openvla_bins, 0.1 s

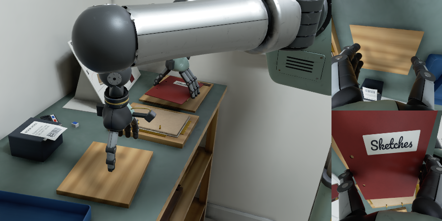R 39 -83 1429, -4 89 46, 89 24 -39, 126, tips 0 -88 137, 23 85 140, 0 84 141, -23 84 141. L -123 100 976, -2 82 57, -23 55 -80, 118, tips 0 69 145, 23 -67 147, 0 -67 147, -23 -67 147. Base. Camera 654, 5 -89 -46

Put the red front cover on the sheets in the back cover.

127 130 124 130 106 116 255 128 128 128 128 128 128 128 128 128 128 128 128 128 128 128 128 128 128 239 128 128 128 128 128 128 128 128 128 128 128 128 128 128 128
